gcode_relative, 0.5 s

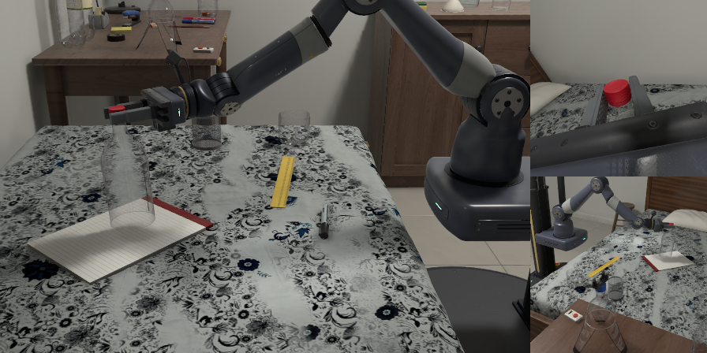R 815 144 253, 87 48 -4, 48 -87 -1, 31. Camera 548 1234 591, -1 -92 -39, -100 1 0

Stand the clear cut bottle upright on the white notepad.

G91 G1 X5.3 Y-1.7 Z-7.1 A0.8 B-1.8 C0.7 S21.6
